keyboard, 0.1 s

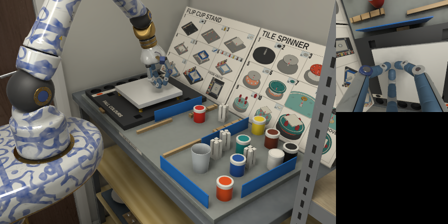R -40 538 1175, 24 97 2, -97 24 9, 10, tips 0 -11 146, 13 8 146, -11 6 147. Base. Camera 644, -1 49 87, 100 3 0

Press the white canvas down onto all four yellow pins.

> d13 f1 w1 e1 j3 x6 index -1 0 0
